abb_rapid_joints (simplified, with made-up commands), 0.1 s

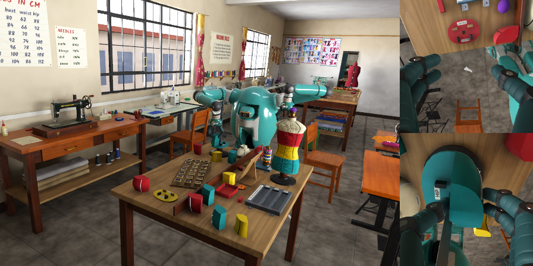R joints 93 44 -76 85 99 -93 142, 468 -110 929, -20 -5 -98, 15 -99 2, 38, tips 0 -27 145, 12 27 146, -12 29 146. L joints 106 108 -77 135 115 -90 127, 291 328 1072, 0 0 -100, -23 -97 0, 67, tips 0 42 145, 12 -41 147, -12 -42 147. Torso joints 473. Base. Camera 2203 740 1492, -84 -47 -27, -51 86 5
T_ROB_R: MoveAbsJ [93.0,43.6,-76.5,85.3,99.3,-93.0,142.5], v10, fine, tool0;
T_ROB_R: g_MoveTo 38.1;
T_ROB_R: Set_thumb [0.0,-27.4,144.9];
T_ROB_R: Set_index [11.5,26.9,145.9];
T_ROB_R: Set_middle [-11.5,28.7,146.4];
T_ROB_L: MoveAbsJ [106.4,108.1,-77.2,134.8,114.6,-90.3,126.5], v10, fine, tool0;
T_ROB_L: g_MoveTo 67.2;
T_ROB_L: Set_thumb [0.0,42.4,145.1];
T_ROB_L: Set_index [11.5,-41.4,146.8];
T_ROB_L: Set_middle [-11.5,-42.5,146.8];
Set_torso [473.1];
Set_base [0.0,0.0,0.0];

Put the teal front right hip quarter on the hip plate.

T_ROB_R: g_MoveTo 23.5;
T_ROB_R: Set_thumb [0.0,-13.5,140.9];
T_ROB_R: Set_index [11.5,16.7,143.5];
T_ROB_R: Set_middle [-11.5,15.4,142.9];
T_ROB_L: MoveAbsJ [106.2,107.0,-77.3,134.5,114.4,-90.0,127.5], v50, fine, tool0;
T_ROB_L: g_MoveTo 67.5;
T_ROB_L: Set_thumb [0.0,42.6,145.1];
T_ROB_L: Set_index [11.5,-41.8,146.8];
T_ROB_L: Set_middle [-11.5,-42.9,146.7];
Set_base [0.0,0.1,0.0];
